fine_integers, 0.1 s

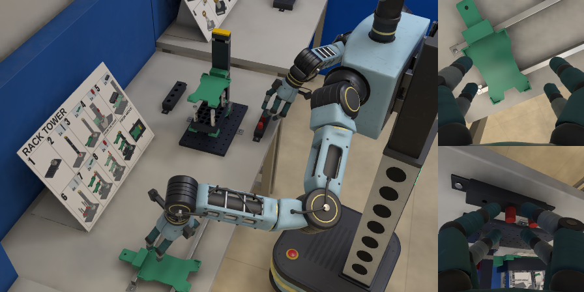R 339 15 62, 38 28 -88, -59 80 0, 22, tips 19 -19 131, 19 19 131, -19 20 131, -19 -20 131. L 291 638 121, 24 -6 -97, -23 -97 1, 88, tips 19 52 131, 19 -52 131, -19 -52 131, -19 52 131. Base. Camera -171 1162 1117, 38 -61 -70, -85 -53 0
33940,1534,6179,-8351,25349,2110,2197,1857,-1918,13071,1857,1899,13082,-1857,1974,13064,-1857,-1996,13087,29117,63808,12077,30631,-3492,3899,8754,1894,5175,13072,1857,-5199,13115,-1857,-5154,13107,-1857,5191,13122,0,0,0

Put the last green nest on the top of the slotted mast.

33934,1526,6199,-8350,25349,2106,2221,1857,-1885,13056,1857,1889,13044,-1857,2040,13058,-1857,-1969,13084,28412,65433,10228,31135,-9,4219,8792,1895,5190,13070,1857,-5228,13111,-1857,-5186,13102,-1857,5163,13085,5,-14,1
